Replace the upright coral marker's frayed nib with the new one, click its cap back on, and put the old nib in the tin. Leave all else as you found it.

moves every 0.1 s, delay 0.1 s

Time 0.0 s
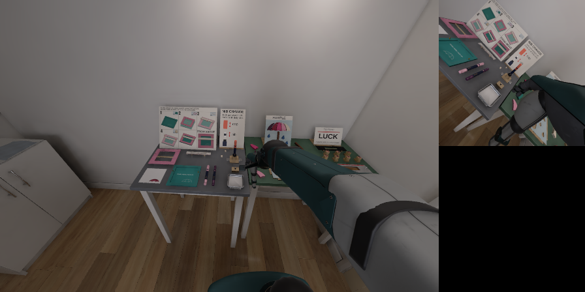C536 R533615355499600500496500600096t515488623i521606624m504606625e543537242

hold
Rm500498500
Ri498500500m500481499
Ri496500500m500456485
Ri495500500m501444462
Rm502458456
Ri498500500m502481468
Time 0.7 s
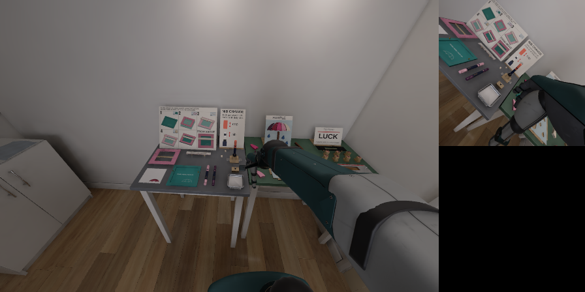C536 R533615355499600500496500600073t515488623i517605624m505548592e543537242

Rm501496486
Rm501499494
Rt500501500i499499500m500500495
R499500508t500511501i499489501
R498500520t500514501
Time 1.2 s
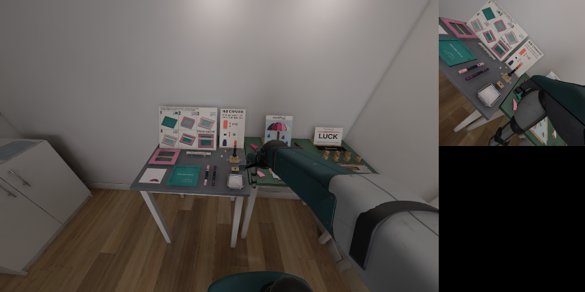C536 R533615357499600500496500600067t515491624i515601625m506544575e543536244

R497501534t500514499i500486496
R496502545500499500500t500511493i500487489
R495501551t500513485i501486483
R494501553t500511485i501489487
R494501554501499500500t501511489i501490493
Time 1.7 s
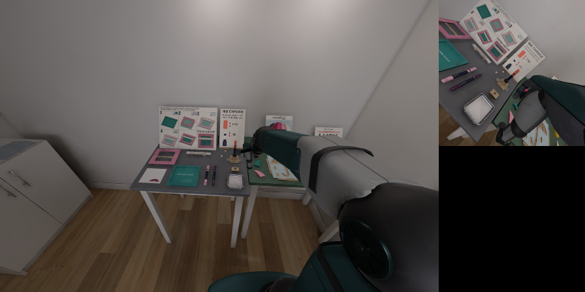C536 R531616380499600499495501600032t516514612i516578609m506544574e541535268

R495501554t501507496i500501500
R495501554t501509497i501493498m500500499
R494501554501499500500t501504499i501495500m500500501
R494501554t500502499i501494499m500500501
R494502555
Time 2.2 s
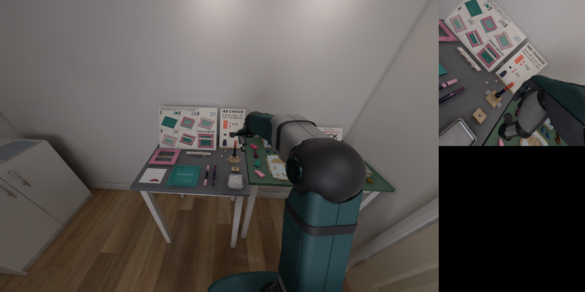C536 R528616409500600499493501600019t517523606i517570608m506544575e540543295

R495502553t500501500
R495503550
R496506541t500502499i500495499m500500499
R497509530t501508497i502490496m500500497
R498507517t500501500i500501500m500500499
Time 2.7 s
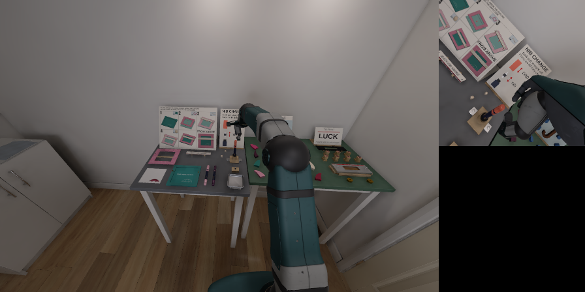C536 R526619432500600499493501600013t517526605i518565606m506544574e538557316

R499503507t500499501m500500501
hold
hold
hold
hold
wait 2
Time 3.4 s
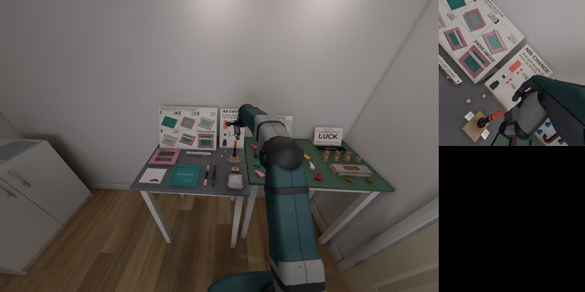C536 R525620434500600500493500600016t517525606i517569607m506544574e538558318

R500512498
R500525497
R500530498
R500526499
R500515499
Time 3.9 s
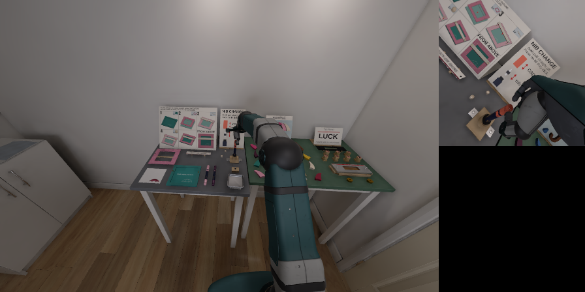C536 R525631433500600500493500600016t517525606i517569607m506544574e538559319

R500505500
R500501500
Rt500505500i500495500
hold
Rt501504500
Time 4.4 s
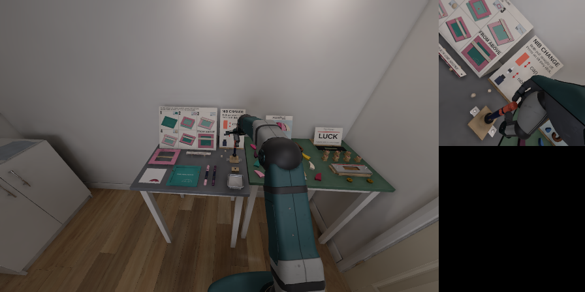C536 R525632433500600500493500600011t517528606i517566607m506544574e538559319

Ri501495500
Rt500501500
Rt500501500i501495500
Rt500503500i500495500
Rt500503500i500495500
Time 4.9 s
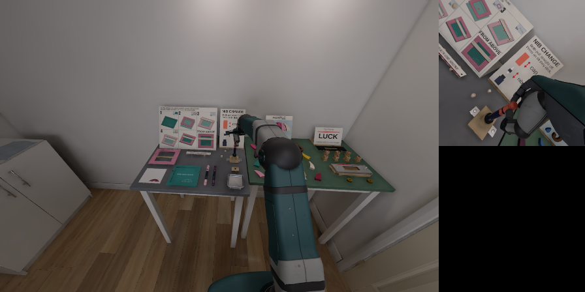C536 R525632433500600500493500600006t518531607i518560608m506544574e538559319

Ri500498500
Rt501505497i501494497m500500499
Rt502512493i503488492m500500497
Rt502518490i504484489
Rm500500497
Rt501519490i501482489m500500497
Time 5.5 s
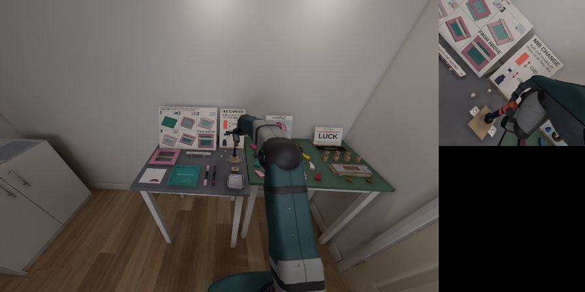C536 R525632433500600500493500600003t518533606i519559608m506544571e537559319

Rt503517491i504483490m500500497
Rt503518490i504482489m500500497
Ri504482488m500500497
Rm500500497
R500497500m500500497
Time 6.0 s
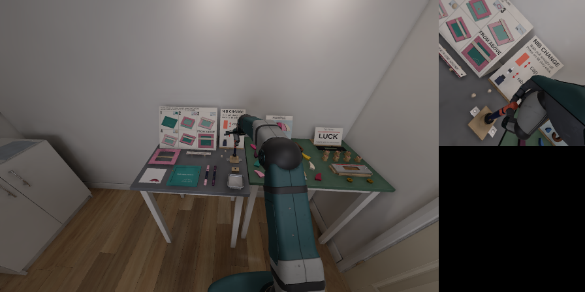C536 R525632433500600500493500600003t517533606i518558608m506544567e538559319

R500493500
R500487500t503519489m500501498
R500481500
R500482499t502515491i503485490m500501498
R500483500t501511494i502489493m500501498
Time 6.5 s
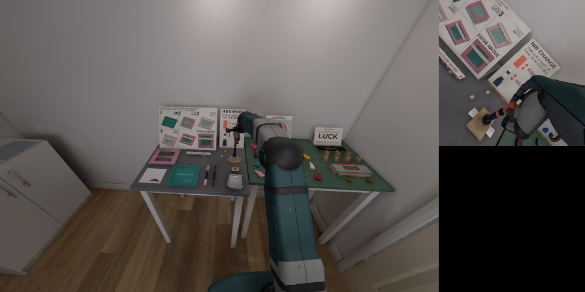C536 R525627433500600500493500600003t518533607i518558608m506545563e538558318

R500484500t501508496i502491495
R500489500
hold
R500499500
hold
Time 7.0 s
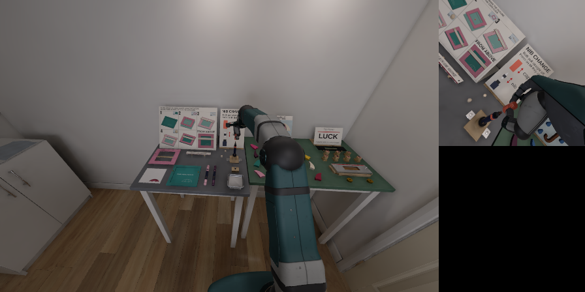C536 R525621433500600500493500600004t518533607i519558608m506546562e538558317

hold
R494501494500498500500t501507496i500492495m500500501
R486504488500497500500t501506497i500493496
R478511483500496500500t501505497i501494496
R474521480500495500500t501504498i501495497
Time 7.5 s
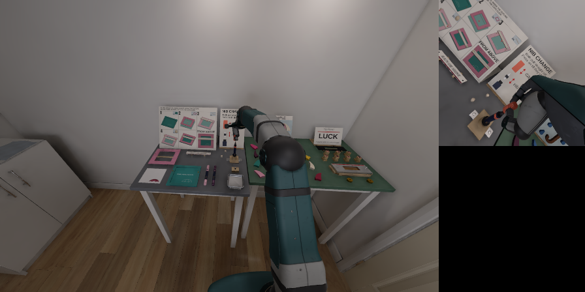C536 R521622430500600500490500600004t518533607i518558608m506546562e536555314

R472531478500495500500
R473539478500495500500
R478545484500496500500t500503498m500499501
R485550489500497500500i501496498
R491549494
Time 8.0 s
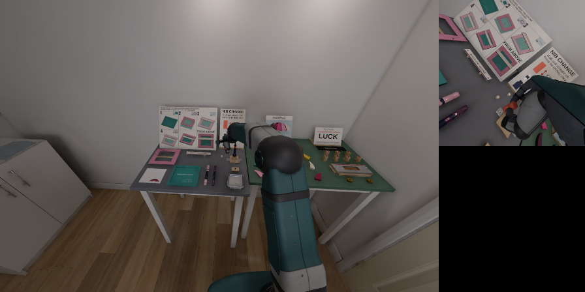C536 R509642420500600500482500598004t518533607i518558608m506545563e532555313

R495545496m500500501
R498535498
R499524500
R500515500t500502499m500500501
R500510500501500500500i500497498
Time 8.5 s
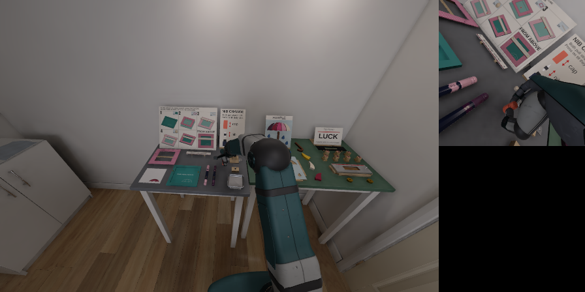C536 R507661419500600500481500598003t518533607i519558608m506545564e530560319

R500506500t500501500i500499500
Rt500499500i500501500m500500499
Rt500497500i500503500
Rt500495500i500505499
Rt499492499i499511499m500499504
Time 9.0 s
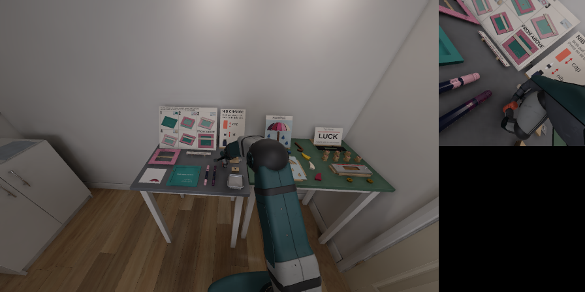C536 R507663419500600501481499598007t518531607i518561608m506545564e530561319

Rt499494500i499508500m500499507
Rm500499507
Rm500500506
Rm500500504
hold
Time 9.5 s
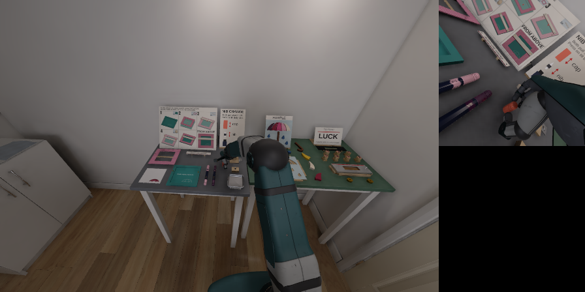C536 R507663419500600501481499598017t517524607i517569608m506543572e530561319

hold
R501486500
R502472501
R505459503499501500500
R508452507499502500500t500505500i500495500
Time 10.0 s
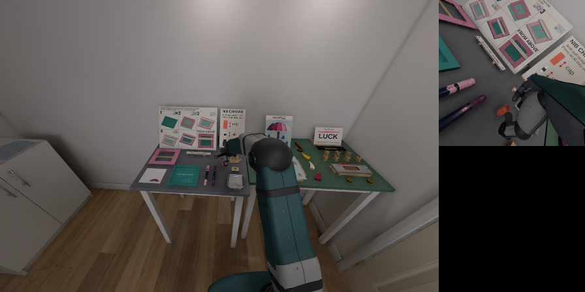C536 R508653419500600501482499598017t517524607i517569608m506543574e531557316

R513449511500503500500
R518450513500503500500
R522454517499504500500
R524461519499504500500t500500499i500497499
R525473519500504500500t500501500i500499500
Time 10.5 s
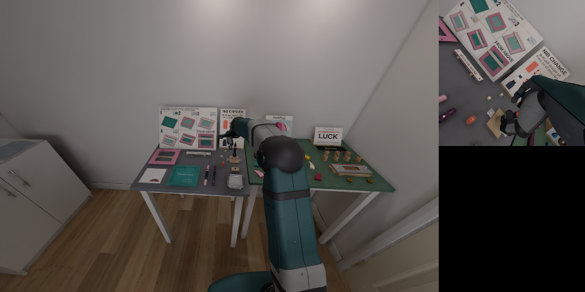C536 R518627427500600500488500599010t517529606i518564608m506543574e535555313

R522487517500504500500t501501499i501496499
R517505513500503500500t501500500i500501500
R512520509500502500500t501500500i500501500
R507525505
R504522502
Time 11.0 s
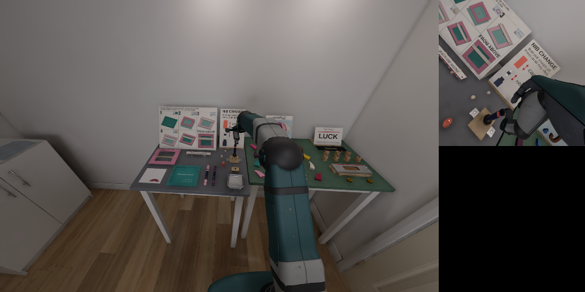C536 R525631433500600499493501600009t518530606i518564608m506543574e538559319

R502513500
hold
R500500500
Rt499505500i500495500
hold
Rt500504500i501495500
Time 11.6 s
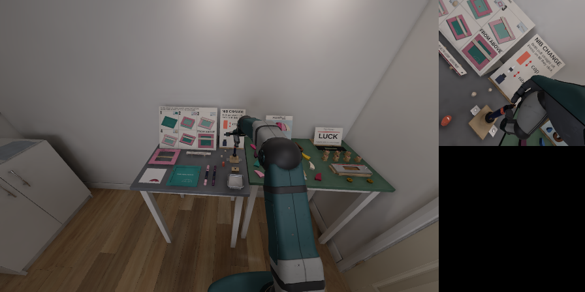C536 R526634433500600500493500600006t518532606i518562608m506543574e538560319

Rt500502500i500495500
Ri500495500
Ri500495500
Rt500497500i501495500
Rt501502498i501497498
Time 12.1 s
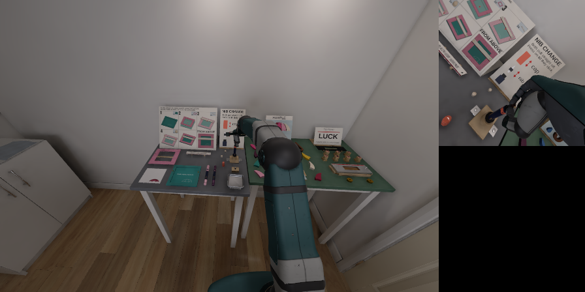C536 R526634433500600500493500600001t517533606i519555609m506543574e538560319

Rt501510494i502491493m500500498
Rt502517490i503485488m500500497
Rt502517491i504483488m500500497
Rt502517491i504482488m500500497
Rt502516492i504483489m500500497
Rt502511494i503487491m500500497
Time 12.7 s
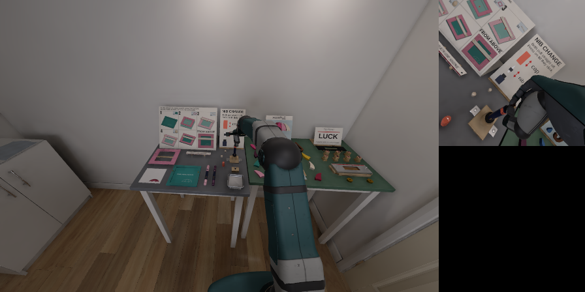C536 R526634433500600500493500600000t517536606i519555609m506544570e538560319

Ri503487491m500500497
Rt502513492i504485489m500500497
R500497499t502515491i504483488m500500497
R500492499t502517490i504482487m500500497
R500487499i504482486
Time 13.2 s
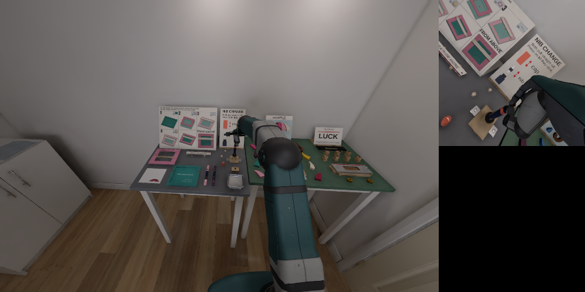C536 R525633433500600499493501600000t517537605i519554608m507544565e538560319

R500484500t502517490i504482487m500501498
R500488501
R501491501
hold
R500498500
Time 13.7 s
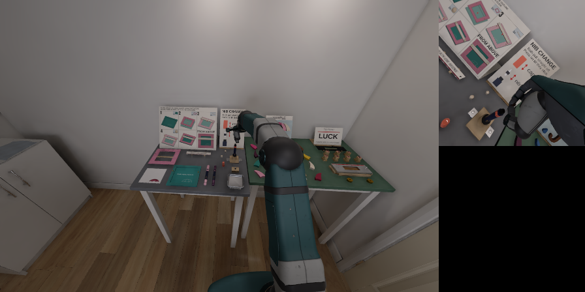C536 R526627433500600500493500600000t517537605i519554608m507545563e538559318

hold
hold
R500500491500498499500t503516491i503484489
R499501482501497498500t503513493i503486491
R498506471501494497500t502511495i502488493
R497513465501492495500t502509495i502489493
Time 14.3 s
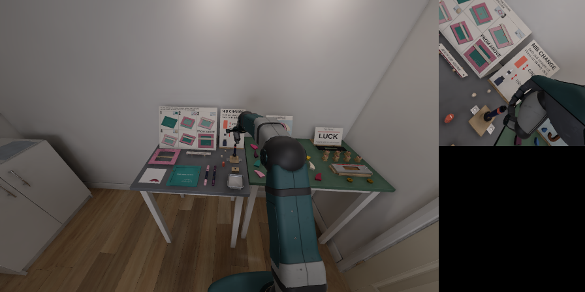C536 R525628428502600501490499599000t517537605i519554608m507545563e538554312

R496518460501489493500t502509496i502490494
R496520458502487492500t502508496
R496521457502487491500i502491495
R496522457502487492500t502507496
R496524457502487492500i500492495
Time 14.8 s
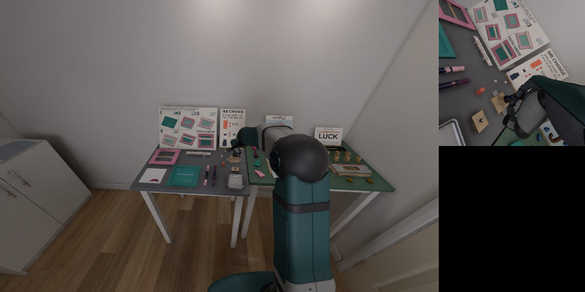C536 R524638407515599507468498595000t517536606i522554608m507545563e537544298

R496526458502488492500
R496529463501491494500t502506498i497494496
R497530470500494497500t501507497i501493496
R498528480
R499523489
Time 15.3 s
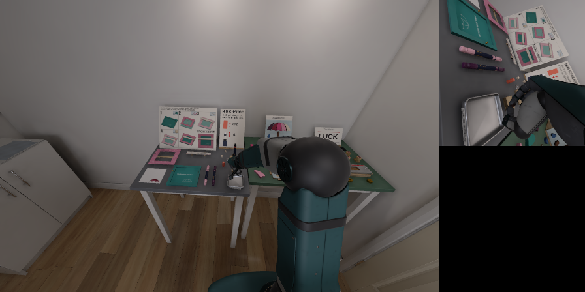C536 R523653388524596513453500588000t518536606i519554608m507545563e537542293

R499513496
R500505499
R500500500
hold
hold
